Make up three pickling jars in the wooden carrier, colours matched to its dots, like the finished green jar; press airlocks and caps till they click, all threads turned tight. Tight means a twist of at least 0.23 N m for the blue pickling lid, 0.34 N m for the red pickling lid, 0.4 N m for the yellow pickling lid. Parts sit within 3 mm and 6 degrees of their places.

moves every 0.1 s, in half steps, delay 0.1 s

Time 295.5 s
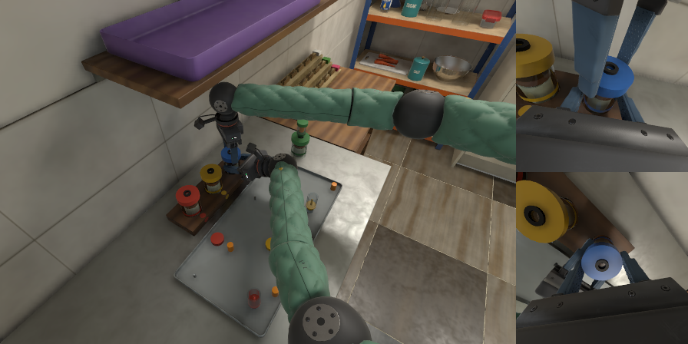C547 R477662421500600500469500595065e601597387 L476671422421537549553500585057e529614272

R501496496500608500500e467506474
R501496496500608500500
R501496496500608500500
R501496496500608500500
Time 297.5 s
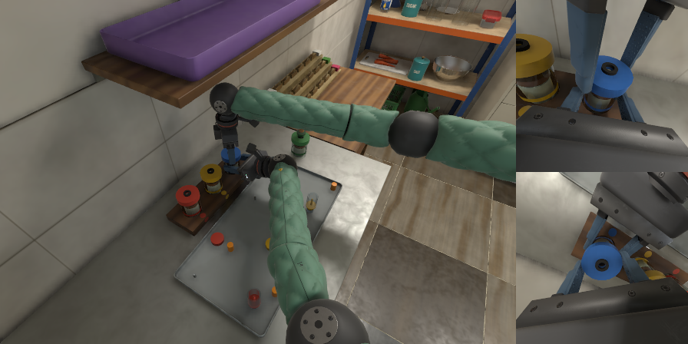C547 R477662421499600500519500402065e600608382 L476671422422537551555500584056e528614271

hold
hold
R501494496 L503496497
R501484496 L509492493
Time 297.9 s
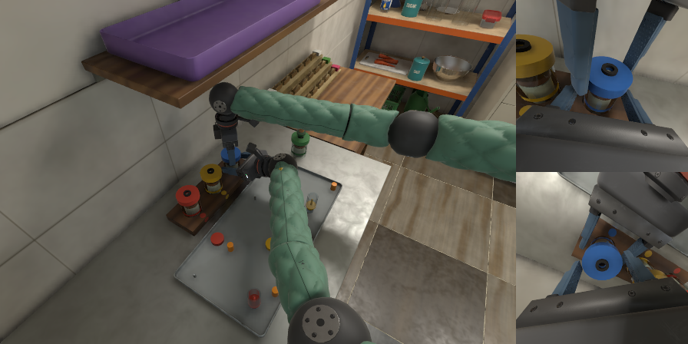C547 R478662421500600500517500402076e599608382 L476671422422537549553500585075e529614272

R500472494500498500500 L521486485
R492462482500490500500 L537478472
R483458467500480500500 L550470462e480504479
R474462453500472500500 L549462464e481498482
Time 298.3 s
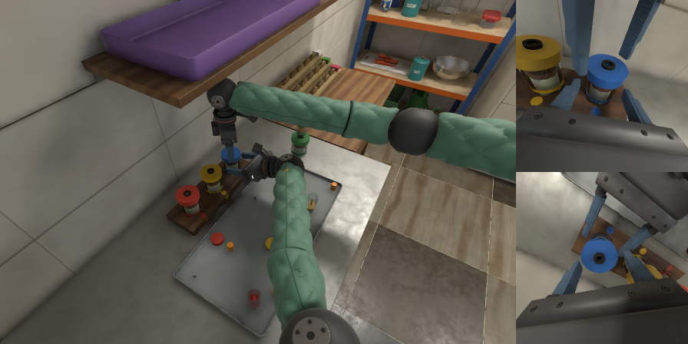C547 R476656419500600500522500403076e599606382 L482668418421538549553500585075e525615268

R467468442499466502500 L542454470e486494488
R466478439499462502500 L521454474e487492488
R468486444500462500500 L499456476e487490490
R467494444500462500500 L475470460e476494475
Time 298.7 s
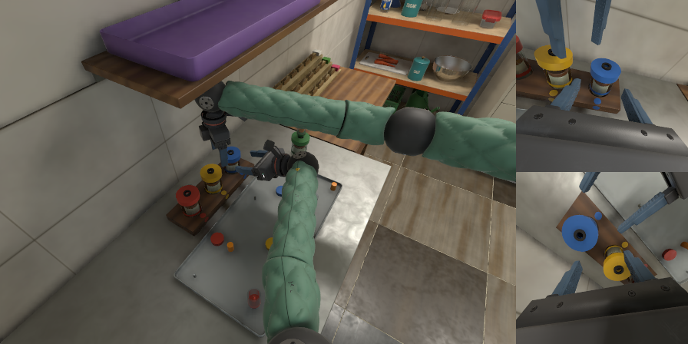C547 R469651408499600500547500411076e595604380 L489659412422538549553500585075e518613261

R468502444500466500500 L464484440e464498455
R481510462500478500500 L453494423e457504440
R491512479500482500500 L452496420e460508434
R500508494500454500500 L461506435e473510450
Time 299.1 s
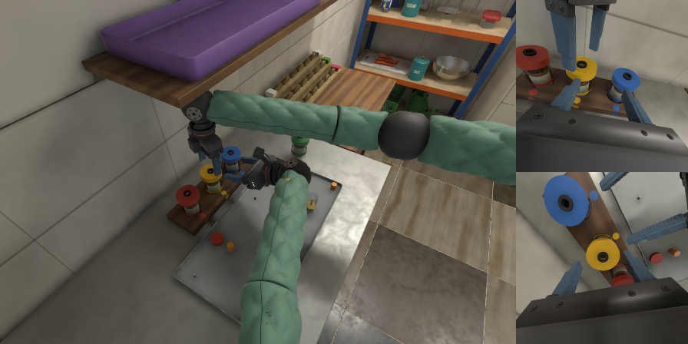C547 R464653399500600500564500423076e590603375 L481657399422538549553500585075e509611250

R503500497500418500500 L475516455e490514472
R504496500500400500500 L481530482e508520497
R503494499500398500500 L480542501e520522515
R501496498498398499500 L473538513e526518528
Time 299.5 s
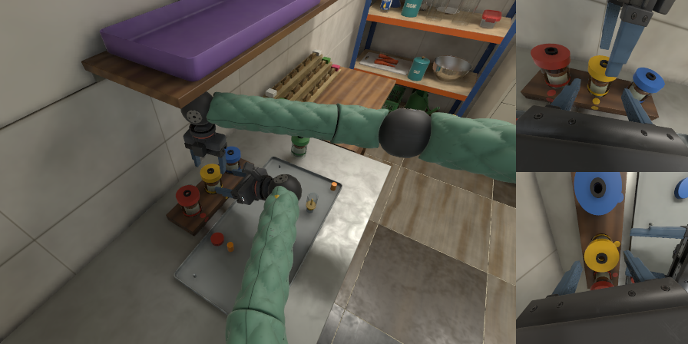C547 R464654398500600500596500473076e590602376 L475662392422537549553500585075e504613241

R500496496498394499500 L464526520e528510533
R500496494500394500500 L461518523e530506538
R501494496499396502500 L461516521e530504542
R501494496500398500500 L469512518
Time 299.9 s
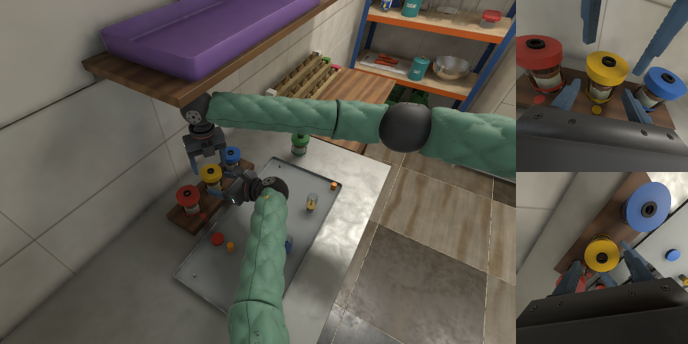C547 R464654398501600500587500549076e590599377 L466669396421538549553500585075e507615245

R501496496500396500500 L480506513502502501460
R501496496500396500500e473482481 L488500504502502501460
R501496496500396500500 L496498499500500500460
R501494496500396500500 L501496496500500500460
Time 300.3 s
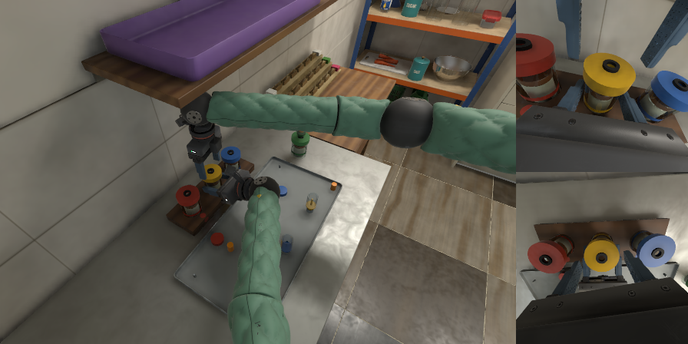C547 R464654398501600500528500596076e590597378 L462671399422537550554500584056e510615248

R503496497500396500500 L503496497500500500490
R501496498500396500500e476488480 L503496497500500500490
R501496498500396500500 L503496497500500500490
R501494496500398500500
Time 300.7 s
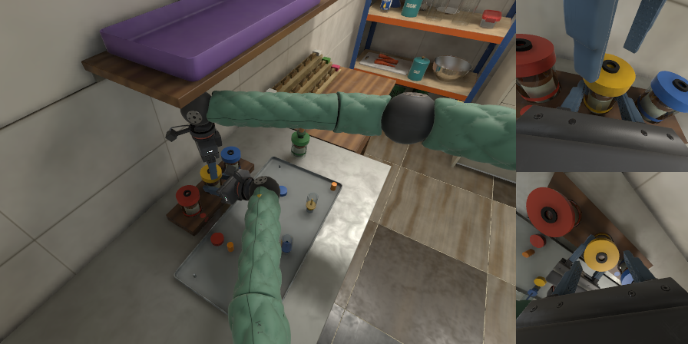C547 R464654398500600500452500588076e590594379 L462671399421537550553500585056e510615249

R501496496500398500500
R501496496500394500500e471486480
R501496496500394500500
R501492496499396502500
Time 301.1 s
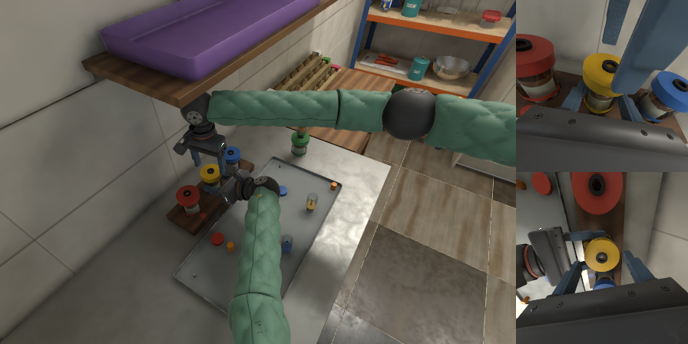C547 R464654398500600501404500529076e590592380 L462671399421537550553500585056e510615249

R501496496500404500500
R501498496500440500500
R500496496500478500500
R501496496
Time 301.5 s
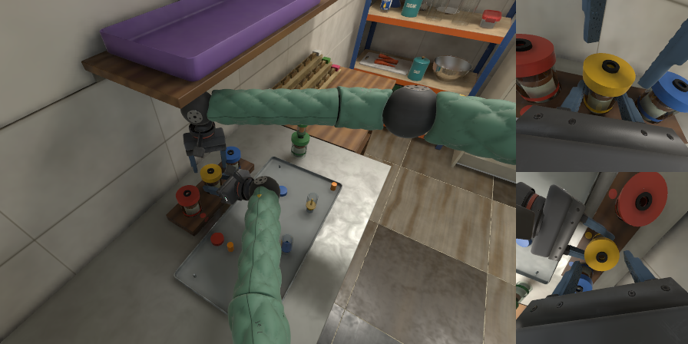C547 R464654398500600500403500474076e591591381 L462671399421537550553500585056e510615249

hold
hold
hold
R501510496
R502522494
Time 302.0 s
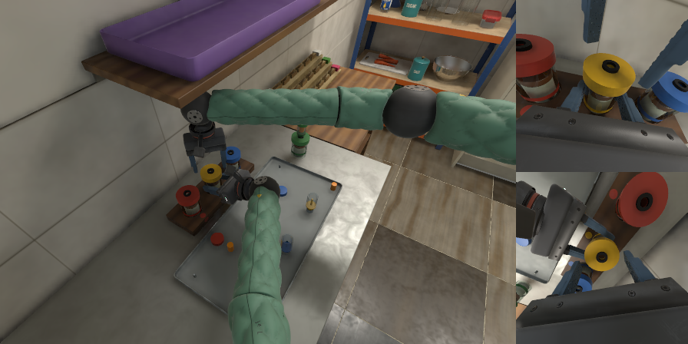C547 R464654398500600500403500474076e591591381 L462671399421537550553500585056e510615249

R502528494
R501522496
R501512496
hold
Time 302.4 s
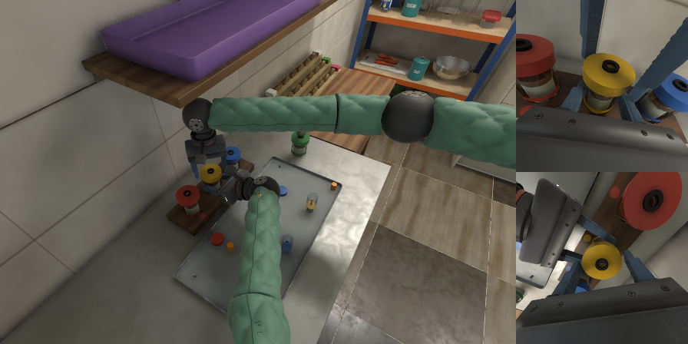C547 R464660398500600500403500474076e590594380 L462671399421537550553500585056e510615249

hold
R503496497500500500486
hold
hold
hold
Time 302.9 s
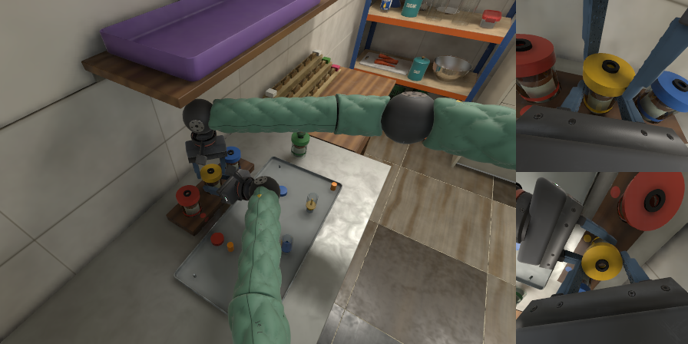C547 R464661398500600500403500474066e590594380 L462671399421537550553500584056e510615249

R501496498500524500500
R501496498500566500500e473502472
R501496496500596500500
R501496496502608501500
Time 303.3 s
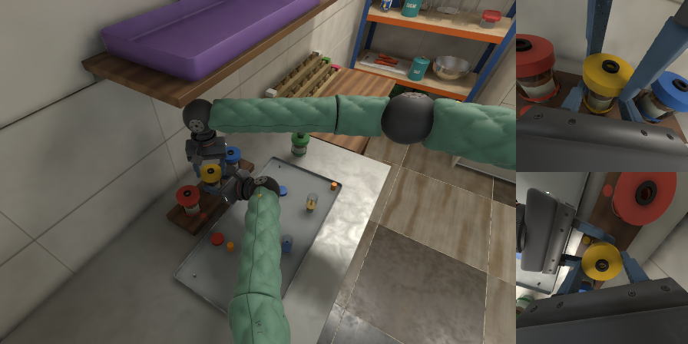C547 R464661398500600500400500495066e590594379 L462671399421537550554500584056e510615249

R501496496500606500500e471508471
R501496496500608500500
R503496497500608500500
R503496497500608500500
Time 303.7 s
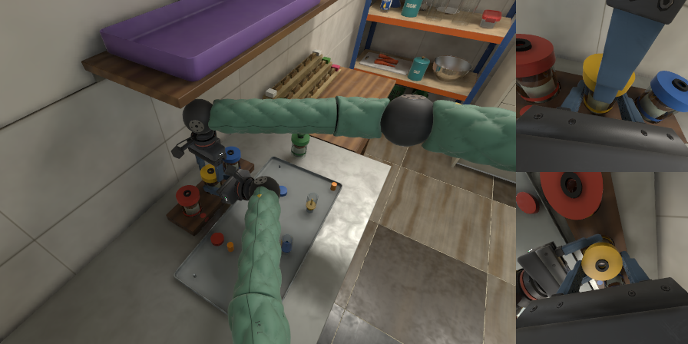C547 R464661398500600500427500568066e590596379 L462671399421537550554500584056e510615249

R503496497501610498500e470506468
R501496496501608498500
R501496496500606500500
R501496496500608500500
